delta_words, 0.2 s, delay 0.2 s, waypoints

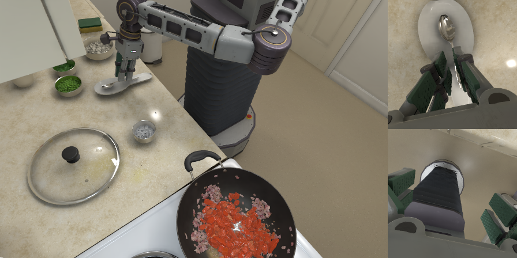R -59 323 922, 0 100 0, -59 0 81, 112. L -202 584 663, -24 96 -13, -54 -2 84, 15. Camera 637, 7 80 60, 100 -8 0

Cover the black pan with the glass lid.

R right 1 near 1 tipaway 0 open 1 L left 7 up 54 near 27 tipleft 1 open 44
